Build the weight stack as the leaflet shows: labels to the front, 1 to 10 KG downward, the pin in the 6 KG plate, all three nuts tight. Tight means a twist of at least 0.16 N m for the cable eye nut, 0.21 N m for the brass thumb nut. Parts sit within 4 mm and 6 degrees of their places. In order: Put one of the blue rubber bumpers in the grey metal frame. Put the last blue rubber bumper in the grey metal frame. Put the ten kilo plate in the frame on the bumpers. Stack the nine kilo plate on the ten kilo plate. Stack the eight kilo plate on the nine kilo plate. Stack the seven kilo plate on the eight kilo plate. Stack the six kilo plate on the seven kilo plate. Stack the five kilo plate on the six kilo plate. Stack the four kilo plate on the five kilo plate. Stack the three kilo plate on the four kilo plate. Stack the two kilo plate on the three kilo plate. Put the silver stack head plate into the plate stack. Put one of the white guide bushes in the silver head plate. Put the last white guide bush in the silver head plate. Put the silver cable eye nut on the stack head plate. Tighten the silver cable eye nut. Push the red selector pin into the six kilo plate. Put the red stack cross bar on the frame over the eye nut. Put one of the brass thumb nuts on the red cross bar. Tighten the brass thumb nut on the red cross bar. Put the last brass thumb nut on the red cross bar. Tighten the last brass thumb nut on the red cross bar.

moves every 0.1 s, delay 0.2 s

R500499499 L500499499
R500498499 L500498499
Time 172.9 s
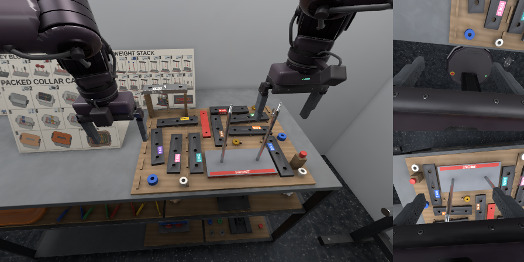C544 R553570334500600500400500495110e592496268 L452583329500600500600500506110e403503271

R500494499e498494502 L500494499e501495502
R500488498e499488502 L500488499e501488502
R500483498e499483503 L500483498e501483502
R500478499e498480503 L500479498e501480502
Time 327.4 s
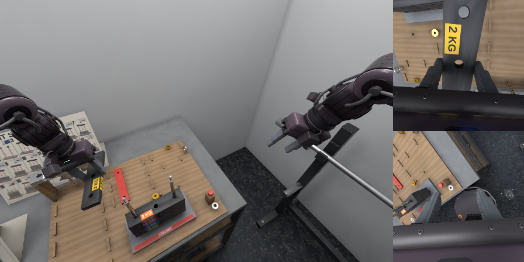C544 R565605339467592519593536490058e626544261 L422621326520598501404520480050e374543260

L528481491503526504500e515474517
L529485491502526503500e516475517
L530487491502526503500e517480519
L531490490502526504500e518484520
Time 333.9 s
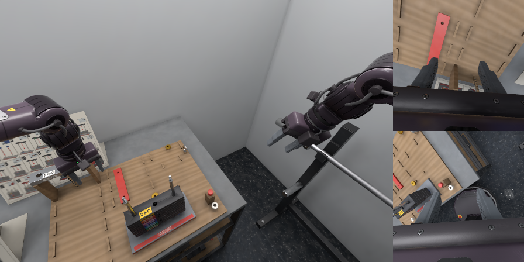C544 R565605339467592519593536490058e625544261 L401639337497600500434498425066e380542272

L469502509500473500500
L469502510501474500500
L469502510501474499500
L469502510501473499500
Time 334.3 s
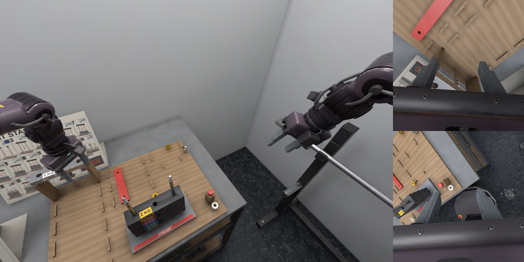C544 R565605339467592519593536490058e625544261 L389640341497600499466498406066e380544273

L469502509501473500500
L469502509500473500500
L470502510500473499500
L471502510501474500500
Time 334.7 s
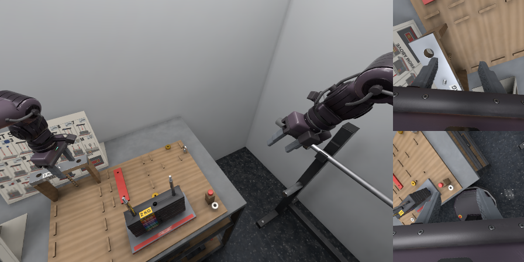C544 R565605339467592519593536490058e626544262 L373641347499600499513499401066e383548278

L476502507501479500500
L482501504501485500500
L491499501501492500500
hold
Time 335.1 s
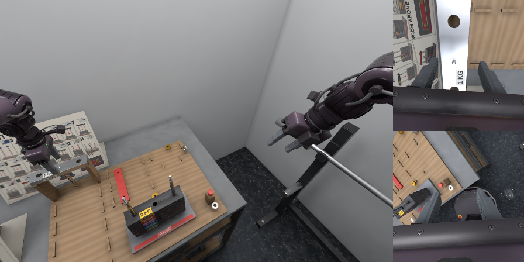C544 R565605339467592519593536490058e626544261 L362642351500600500545500410066e388552284

hold
hold
hold
hold
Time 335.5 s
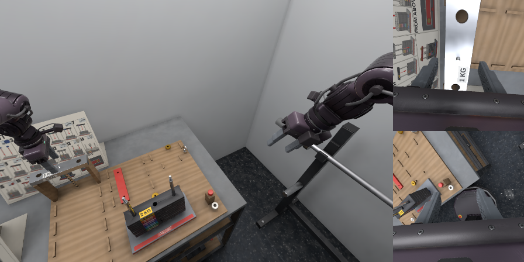C544 R565605339467592519593536490058e626544261 L362642352500600500546500411066e388553284

hold
L501500498
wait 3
L501508498499499500500
L501517498
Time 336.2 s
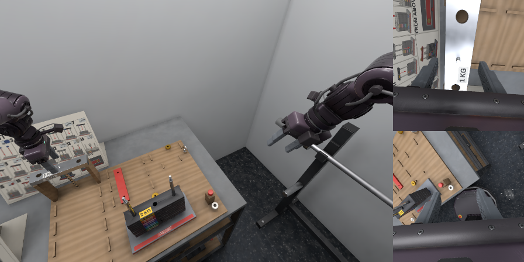C544 R565605339467592519593536490058e626544261 L362643352500600500546500411066e388553284

L501518498
L501513498
L501511498
L501510498501500501460e504504503
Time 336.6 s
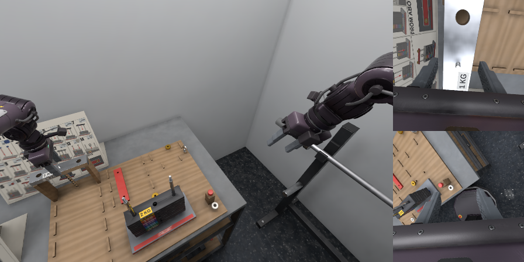C544 R565605339467592519593536490058e625544261 L362648352500600499547499412066e390556286

L501505498501500501460e502501502
L501500498500500500460e505502504
hold
L501499499500500500460
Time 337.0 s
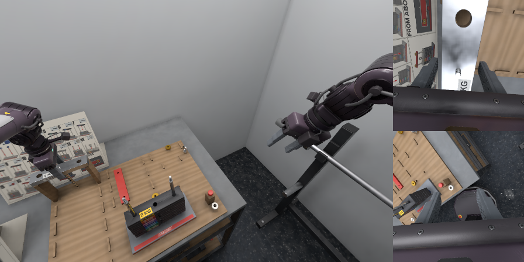C544 R565605339467592519593536490058e626544261 L362653352500600500547500412063e391558287

L501499498500500500490
L502497498500500500490
L506489497500500500490
L513480495
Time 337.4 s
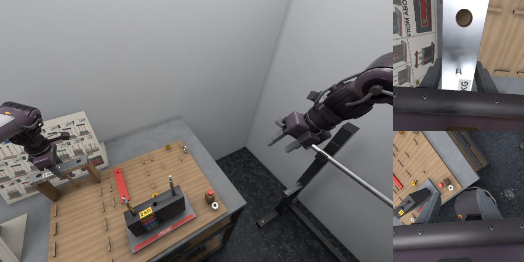C544 R565605339467592519593536490058e625544261 L362653352500600499547500412049e391558287

L529476492
L544474488
L552473486
L555475486
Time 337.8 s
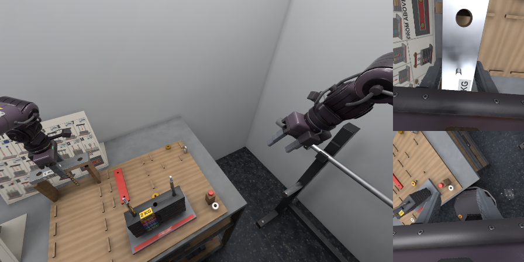C545 R566605339467592519593536490058e626544261 L371646349500600499547500412049e384551278

L555476488e499484496
L555476488e503481501
L555476487e506480504
L555477486e508481506
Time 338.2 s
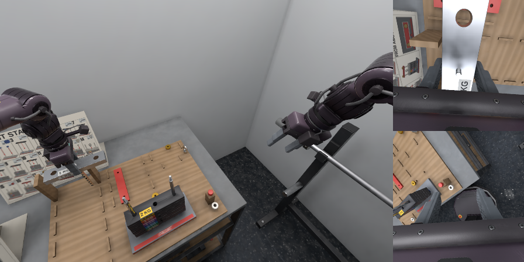C544 R565605339467592519593536490058e626544261 L394636344499600500547500412049e381545274

L555476486e511480509
L555476486e514480512
L555476487e518477514
L554477487e520478515
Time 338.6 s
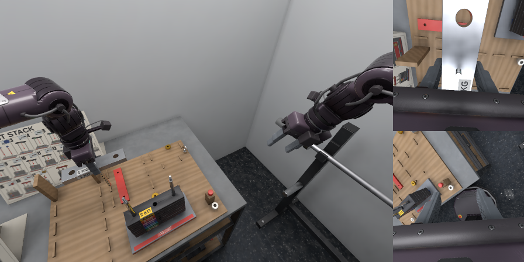C544 R565605339467592519593536490058e626544261 L418626338499600500547500412049e384536276

L554477487e524477516
L553477485e525478515
L549480480e523479511
L544484474e521480508
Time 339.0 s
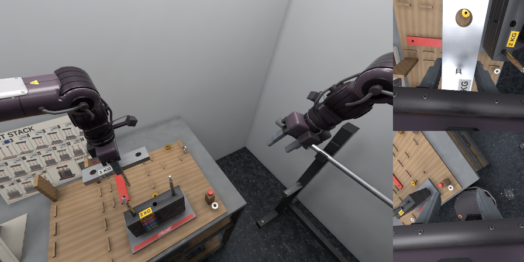C544 R565605339467592519593536490058e625544261 L442617332499600500547500412049e393526281

L536488469e515487505
L528492468e509493503
L519496473e506497503
L511497480e504499502
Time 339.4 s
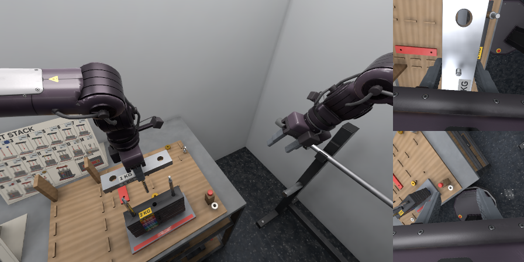C544 R565605339466592519593536490058e625544261 L460612320499600500547500412049e399520283

L505498489e501500501
L501498496e502500501
hold
hold
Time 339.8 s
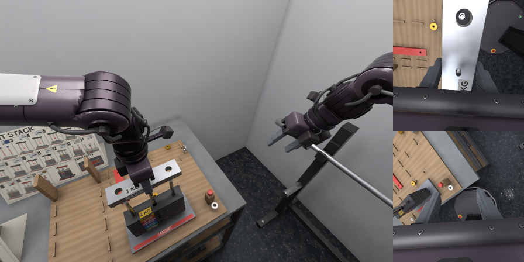C544 R565605339467592519593536490058e625544262 L464611313500600500547500412049e400520284

hold
hold
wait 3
L497500499
L496502499501500500500
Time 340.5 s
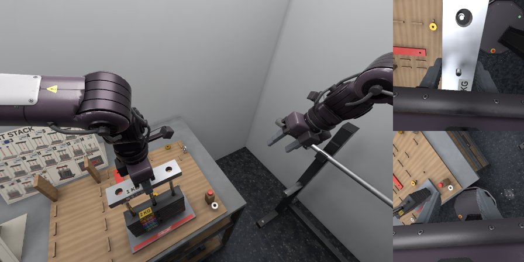C544 R565605339467592519593536490058e625544261 L464611313500600499547500412049e400519284

L497503498
L499504498
L499505499
L499506499
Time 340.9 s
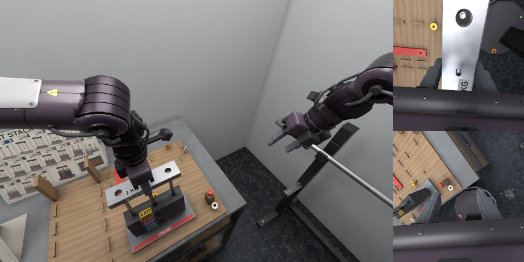C544 R565605339467592519593536490058e625544261 L464614313500600500547500412049e399521284

L499512498
L499517498
L499519499
L499520499e504509508
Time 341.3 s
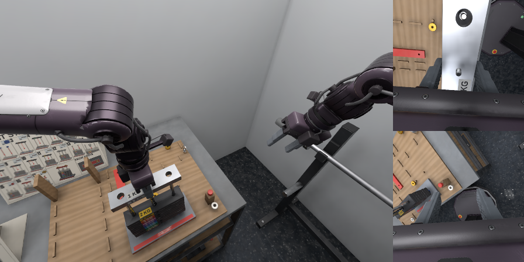C544 R565605339467592519593536490058e625544261 L464619313500600500547500412049e399523286

L499520499e505509508
L499520499e504510508
L499520498e504511508
L499520499e504511507
